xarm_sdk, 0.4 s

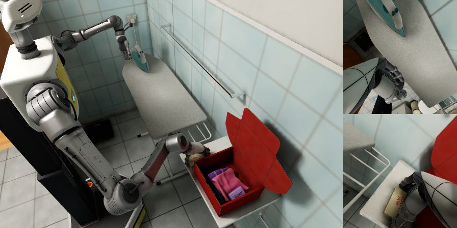R 609 -299 18, 0 0 -100, 100 -1 0, 100, tips 9 -7 134, 25 109 136, 7 110 135, -12 110 131. L 503 483 261, 0 -93 -38, 1 -38 93, 22, tips 15 -31 134, 25 -69 136, 7 -70 135, -11 -70 131. Base. Camera 283 -881 999, 24 67 -70, 92 -39 -6
right.set_servo_cartesian([609.2, -299.1, 18.2, -179.9, -0.2, 89.5])
right.set_gripper_position(822)
right.move_thumb(9.2, -7.0, 133.9)
right.move_index(24.9, 109.3, 135.6)
right.move_middle(6.5, 109.6, 135.4)
right.move_ring(-11.5, 110.1, 131.4)
left.set_servo_cartesian([502.7, 483.5, 260.9, 112.1, 0.4, 0.0])
left.set_gripper_position(179)
left.move_thumb(15.4, -31.5, 134.3)
left.move_index(24.6, -69.4, 135.6)
left.move_middle(6.7, -69.5, 135.2)
left.move_ring(-11.1, -70.1, 131.3)
base.move(0.0, 0.0, 0.0)

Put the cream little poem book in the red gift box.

right.set_servo_cartesian([609.2, -299.1, 18.1, -179.9, -0.2, 89.5])
right.set_gripper_position(758)
right.move_thumb(9.1, -2.6, 134.6)
right.move_index(24.9, 105.0, 136.3)
right.move_middle(6.5, 106.0, 135.4)
right.move_ring(-11.5, 107.2, 131.4)
left.set_servo_cartesian([502.8, 483.4, 260.9, 112.1, 0.4, 0.0])
left.move_thumb(15.1, -31.9, 134.3)
